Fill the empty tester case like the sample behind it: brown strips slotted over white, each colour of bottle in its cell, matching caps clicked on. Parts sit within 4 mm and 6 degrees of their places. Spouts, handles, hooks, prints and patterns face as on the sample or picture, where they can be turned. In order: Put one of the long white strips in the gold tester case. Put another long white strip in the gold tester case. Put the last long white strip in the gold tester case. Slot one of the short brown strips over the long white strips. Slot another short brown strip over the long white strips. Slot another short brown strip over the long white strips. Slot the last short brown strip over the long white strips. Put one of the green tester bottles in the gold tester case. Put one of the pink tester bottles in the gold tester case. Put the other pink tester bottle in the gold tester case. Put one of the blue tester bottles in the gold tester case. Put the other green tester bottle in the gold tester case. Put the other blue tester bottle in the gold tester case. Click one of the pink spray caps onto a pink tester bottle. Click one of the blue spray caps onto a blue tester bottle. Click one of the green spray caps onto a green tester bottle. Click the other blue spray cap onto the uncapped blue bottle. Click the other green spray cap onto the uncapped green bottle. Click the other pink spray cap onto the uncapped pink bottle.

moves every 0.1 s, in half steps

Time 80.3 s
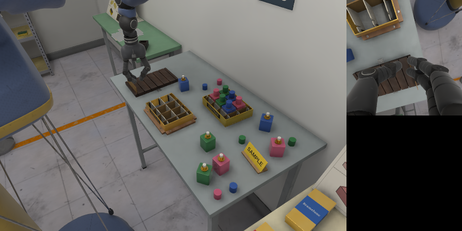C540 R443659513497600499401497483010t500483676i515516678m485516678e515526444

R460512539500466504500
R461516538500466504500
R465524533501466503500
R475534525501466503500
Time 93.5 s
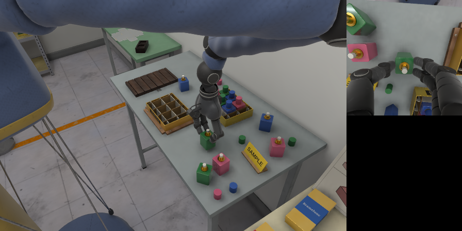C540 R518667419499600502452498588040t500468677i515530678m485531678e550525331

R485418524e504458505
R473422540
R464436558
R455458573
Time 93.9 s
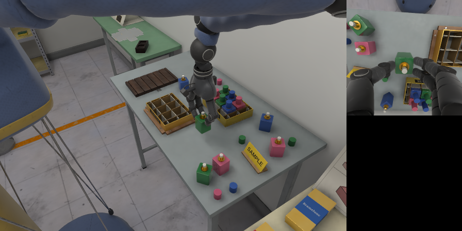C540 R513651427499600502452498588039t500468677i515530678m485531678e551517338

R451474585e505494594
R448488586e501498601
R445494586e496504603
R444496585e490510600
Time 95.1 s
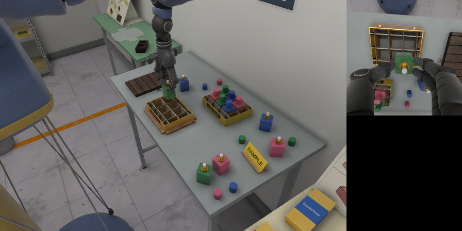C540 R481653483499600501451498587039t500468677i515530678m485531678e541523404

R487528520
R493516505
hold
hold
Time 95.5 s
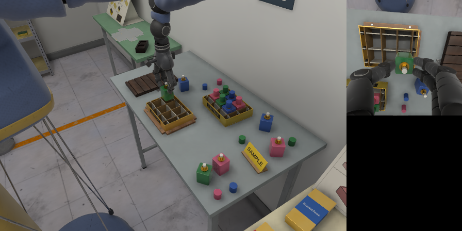C540 R479657485499600502451498587039t500468677i515530678m485531678e539526407

hold
hold
R498500499
R501502498500502500500
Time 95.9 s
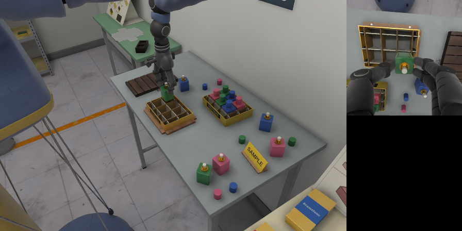C540 R479657485499600502451498587039t500468677i515530678m485531678e539526407

R500504500501504503500
R500506500
R498508499500500500500
R496508500
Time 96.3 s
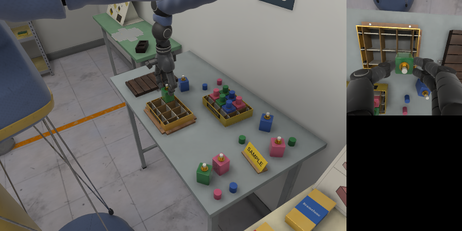C540 R480659485498600502453497588039t500468677i515530678m485531678e540528405

R496506500
R497506501
R497508501
R498508499
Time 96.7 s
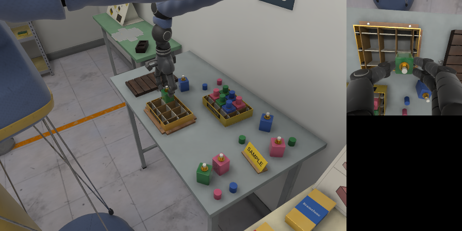C540 R480662485498600502453497588039t500468677i515530678m485531678e539530406

R498508499
R497508501
R497508501
R497508498
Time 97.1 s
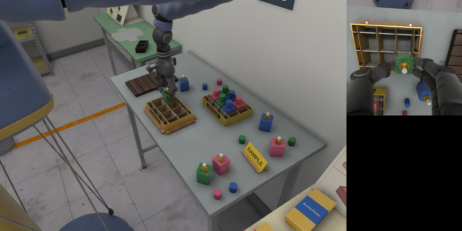C540 R480664485498600502452497588039t500468677i515530678m485531678e539532406

R497508498
R497508501
R497508501
R497508501
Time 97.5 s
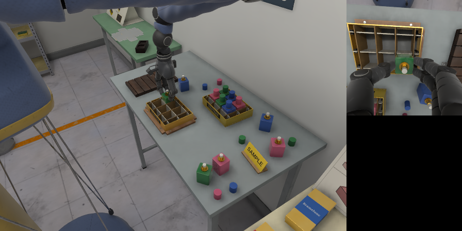C540 R480667485498600502452497588039t500468677i515530678m485531678e539533406

R497506501
R498506499
R498508499
R498510499e499502502
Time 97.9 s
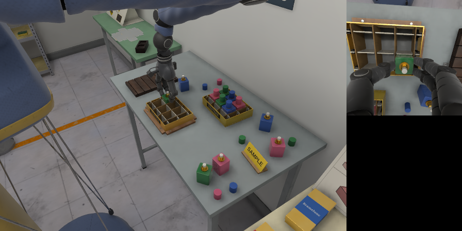C540 R480669485498600502453497588039t500468677i515530678m485531678e539535406

R497508498e498502503
R496502500
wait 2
Rt500512497i500490498m500491498
Rt500504499i500496499m500497499
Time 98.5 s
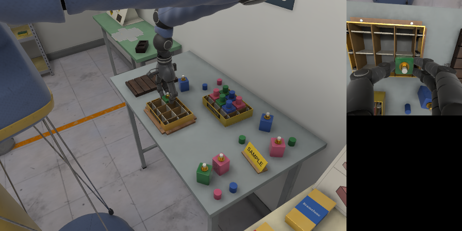C540 R480670485498600502452497588040t500468677i515531679m485531678e538535407

Rt500499500i500501500m500501500
Rt500498500i500502500m500502500
Rt500497500i500503500m500503500
Rt500496500i500504500m500504500
Rt500494500i500506500m500505500
Rt500496500i500504500
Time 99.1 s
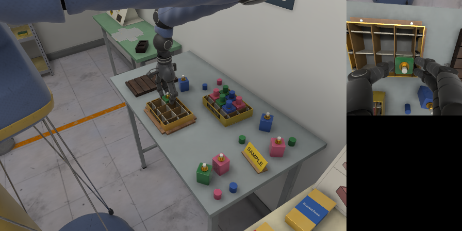C540 R480670485498600502452497588050t500463677i515535679m485536678e538535407

Rm500502500
R498494499t500497500i500503499m500503500
R498476499t500490500i500510499m500510500
R498456499
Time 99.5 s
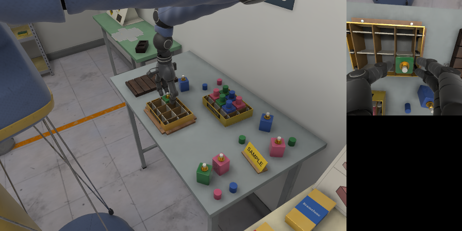C540 R480668485498600502452497588059t500458677i515540678m485540678e539534406

R502442497498502499500
R509438491498504499500i500503500
R529452477500508500500e520466461
R550468459500510500500
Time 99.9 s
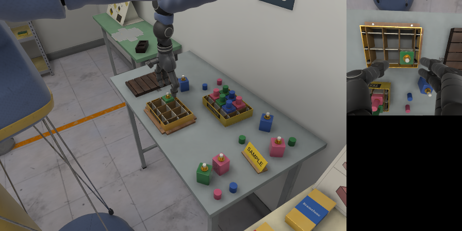C540 R483657483498600502456497590073t500451677i515547678m485547678e542526401

R568484446500512500500
R576492441500514500500
R578498438498516499500e524492415
R578500438498516499500e520488418
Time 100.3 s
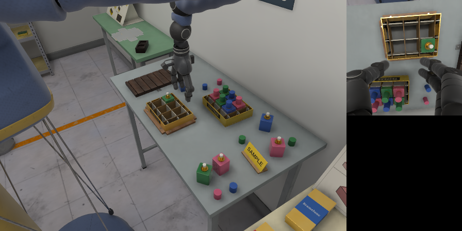C540 R500655470498600502465497594073t500451677i515547678m485547678e548524383

R577500440498514499500e518492414
R576502437498514499500e515496410
R578502438501514498500e511496415
R576502437499514497500
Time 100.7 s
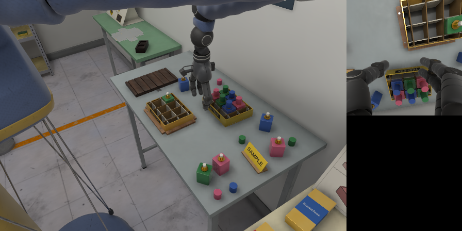C540 R518656456499600502476497597073t500451677i515547678m485547678e551522363

R576498437498516499500
R578500438500516500500
R578502438500514500500e499496427
R578500438498514499500e497492435
